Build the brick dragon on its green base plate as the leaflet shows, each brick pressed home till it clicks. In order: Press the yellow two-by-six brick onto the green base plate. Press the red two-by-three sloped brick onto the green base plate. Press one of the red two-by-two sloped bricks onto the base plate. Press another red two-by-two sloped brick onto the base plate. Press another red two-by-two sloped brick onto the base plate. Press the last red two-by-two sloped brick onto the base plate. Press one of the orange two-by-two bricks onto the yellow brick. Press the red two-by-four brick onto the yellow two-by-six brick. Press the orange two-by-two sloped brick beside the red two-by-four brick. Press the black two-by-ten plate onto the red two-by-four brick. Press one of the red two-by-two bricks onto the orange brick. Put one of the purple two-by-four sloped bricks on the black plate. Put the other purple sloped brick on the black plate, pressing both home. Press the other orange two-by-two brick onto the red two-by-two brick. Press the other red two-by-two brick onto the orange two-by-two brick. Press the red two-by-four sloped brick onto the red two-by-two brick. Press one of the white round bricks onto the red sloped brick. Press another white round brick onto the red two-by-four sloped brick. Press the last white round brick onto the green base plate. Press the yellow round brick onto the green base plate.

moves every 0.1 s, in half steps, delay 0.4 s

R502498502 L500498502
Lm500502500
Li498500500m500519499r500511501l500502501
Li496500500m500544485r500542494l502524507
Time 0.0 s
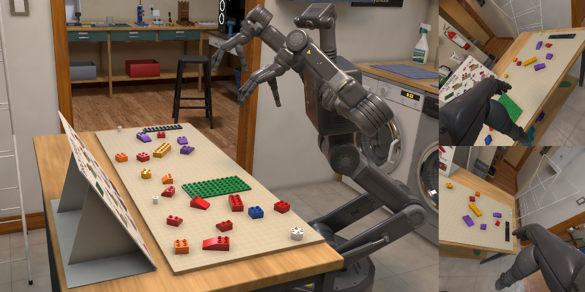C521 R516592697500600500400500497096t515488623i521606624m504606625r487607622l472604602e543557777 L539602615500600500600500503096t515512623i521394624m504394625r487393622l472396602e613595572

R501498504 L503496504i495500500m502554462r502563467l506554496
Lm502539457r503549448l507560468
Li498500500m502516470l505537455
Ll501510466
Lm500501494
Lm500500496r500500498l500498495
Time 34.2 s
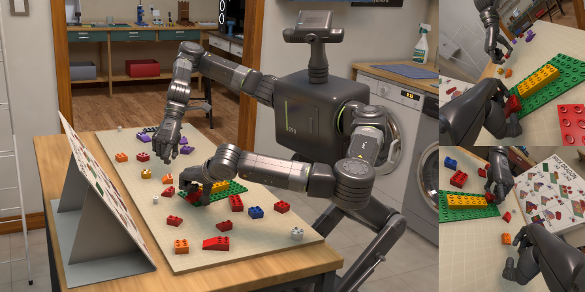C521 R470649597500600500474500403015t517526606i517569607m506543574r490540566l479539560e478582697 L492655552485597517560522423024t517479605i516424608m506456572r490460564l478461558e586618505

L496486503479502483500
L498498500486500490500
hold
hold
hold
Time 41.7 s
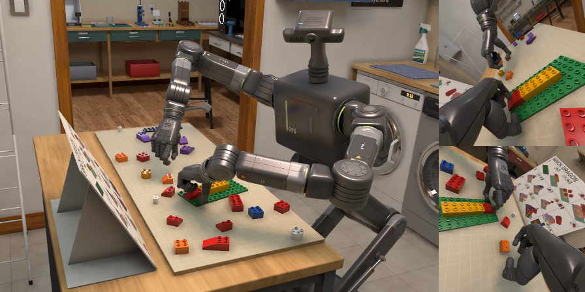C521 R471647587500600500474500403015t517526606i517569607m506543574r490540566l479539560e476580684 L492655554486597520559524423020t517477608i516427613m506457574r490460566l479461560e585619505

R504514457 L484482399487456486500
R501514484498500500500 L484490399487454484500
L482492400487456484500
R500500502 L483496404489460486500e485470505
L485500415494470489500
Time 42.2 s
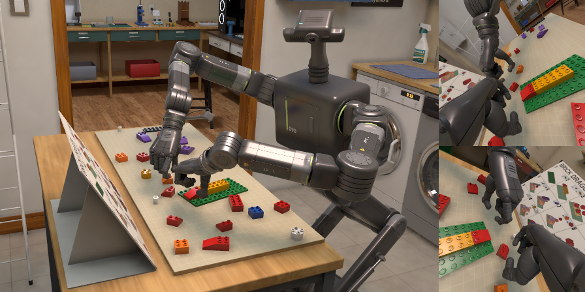C521 R473647564500600500474501403015t517526606i517569607m506543574r490540566l479539560e476578664 L490647542488598512572517432016t517475606i517431609m506457574r490460566l479461560e587611504

L488506435497480492500
L493514463497490496500
L499514482
L501506494498498500500
hold
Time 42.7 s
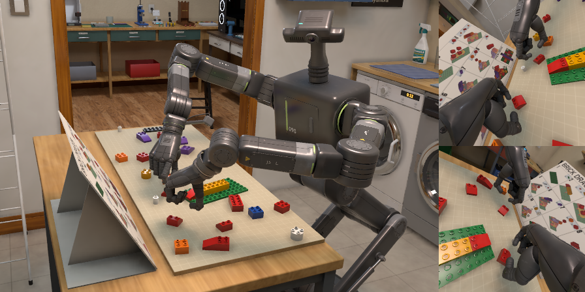C521 R473649562500600500474500403015t517526606i517569607m506543574r490540566l479539560e476579662 L486647515499600502592502462016t517475607i517431608m506457574r490460566l479461560e585604505

hold
hold
hold
R500500502 L501498504
R499500504 L499498506
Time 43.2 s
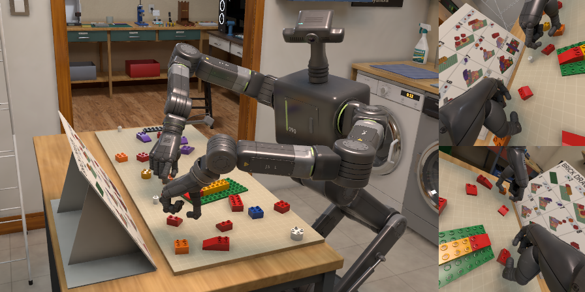C521 R473649562500600500474500403015t517526606i517569607m506543574r490540566l479539560e476579662 L485649511500600501594500465016t517475607i517431608m506457574r490460566l479461560e584605505

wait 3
R504516501
R507532503
R507538503
R504526501t500503500i500497500
R502514502t500505500i500495500
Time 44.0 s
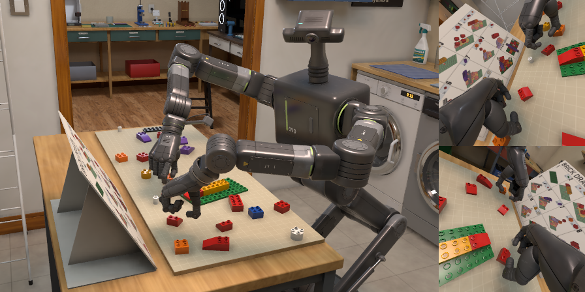C521 R473649562500600500474500403015t517526606i517569607m506543574r490540566l479539560e476580662 L485649512500600500594500465016t517475607i517431608m506457574r490460566l479461560e584605505

R502506502
Ri501495500
R502500502t500499499i500499499
R502500502502500500500t501502498i501496498m500500498r500500498l500500498
Rm500500497r500500497
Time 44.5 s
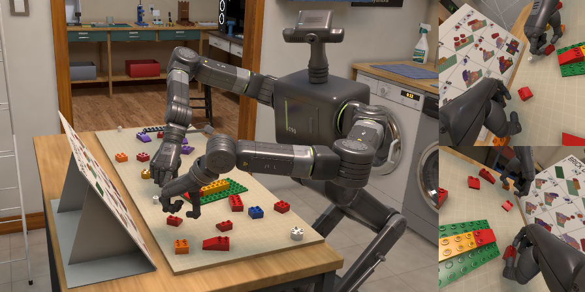C521 R473656562500600500474500403012t517528606i517566608m506543574r490540566l479539560e475582661 L485649512500600501594500465016t517475607i517431608m506457574r490460566l479461560e584605505

R500496502m500500497r500500497l500500497
R500492502m500500497r500500497
R502484502500504500500t500503499i500495499m500500497r500500497l501501498
R507476503498510500500t500505498i501493498m500500497l501501498
R514468510498528500500t500506498m500500497r500501498l500501498
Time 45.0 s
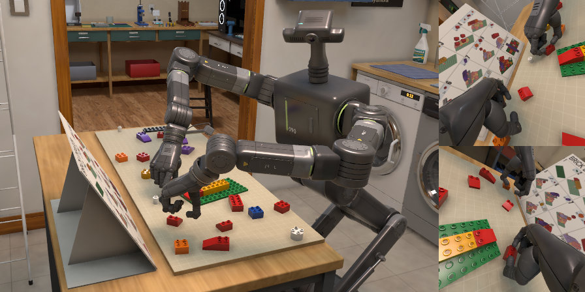C521 R474656562500600500474500403010t517529606i518565607m506543572r490540564l479539558e475582660 L485649512500600501594500465016t517475607i517431608m506457574r490460566l479461560e584605505

R523466516500544500500t500507497i501492497m500500497r500501498l500500498
R534472518502560502500t500508497i501491496m500500497r500501498l500500498e523448480
R538480522502570502500e526452465
R538486522500576500500m500501498r499501498l500501498e527460457
R536490522500578500500
